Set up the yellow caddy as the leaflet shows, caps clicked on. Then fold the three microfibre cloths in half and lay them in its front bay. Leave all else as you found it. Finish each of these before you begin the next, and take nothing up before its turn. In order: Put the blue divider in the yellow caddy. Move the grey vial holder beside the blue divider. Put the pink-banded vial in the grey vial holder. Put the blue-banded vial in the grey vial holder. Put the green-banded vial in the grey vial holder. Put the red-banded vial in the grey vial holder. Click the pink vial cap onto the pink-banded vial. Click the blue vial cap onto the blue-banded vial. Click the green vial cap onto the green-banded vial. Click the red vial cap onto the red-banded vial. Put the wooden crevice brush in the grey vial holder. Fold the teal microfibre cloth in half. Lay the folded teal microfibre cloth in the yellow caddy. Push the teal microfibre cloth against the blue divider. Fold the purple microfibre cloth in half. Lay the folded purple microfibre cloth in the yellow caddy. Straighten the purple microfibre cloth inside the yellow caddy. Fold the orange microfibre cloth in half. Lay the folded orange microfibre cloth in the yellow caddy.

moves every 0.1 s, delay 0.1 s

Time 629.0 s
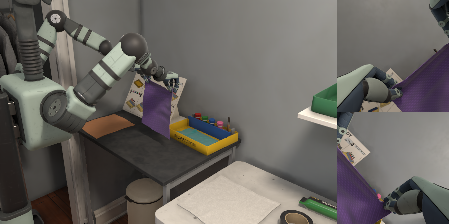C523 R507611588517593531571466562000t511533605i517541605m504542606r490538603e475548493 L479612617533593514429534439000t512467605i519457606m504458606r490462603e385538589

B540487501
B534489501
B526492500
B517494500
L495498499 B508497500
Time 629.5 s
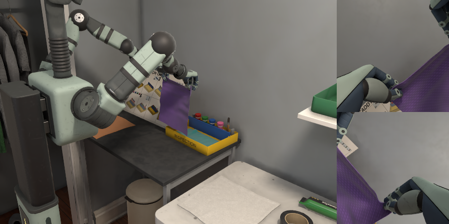C523 R527611597517594531571467562000t511533605i517541605m504542606r490538603e495548502 L499612626533593514429534439000t512467605i519457606m504458606r490462603e404538597

hold
hold
hold
hold
hold
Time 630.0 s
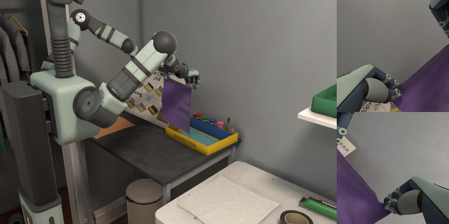C523 R527610597518593531571466562000t511533605i517541605m504542606r490538603e497548502 L500611626534593514429535439000t512467605i519457606m504458606r490462603e406538598

hold
hold
hold
hold
hold
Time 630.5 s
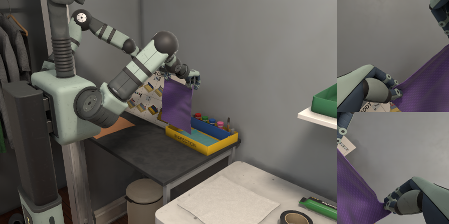C523 R528611597517593531571466562000t511533605i517541605m504542606r490538603e497548503 L500612627533593514429534439000t512467605i519457606m504458606r490462603e406538598

L500500500
R501500499 L501501499
R502500498 L502501498
R504499497 L504501497
R506499496 L506501497
